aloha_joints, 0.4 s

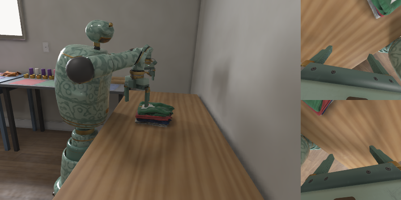R joints 128 68 -101 129 145 -115 40, 385 -281 211, 0 1 -100, 86 -51 -1, 110. L joints 119 66 -90 131 147 -120 52, 381 266 214, 0 0 -100, -82 -57 0, 110. Torso joints 253. Base. Camera 503 -1153 501, -5 95 -30, 100 7 5
[2.073, 1.152, -1.565, 2.282, 2.561, -2.095, 0.903, 1.00, 2.239, 1.184, -1.771, 2.257, 2.526, -2.007, 0.699, 1.00, 0.253, 0.000, 0.000, 0.000]

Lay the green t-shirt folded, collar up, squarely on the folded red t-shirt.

done
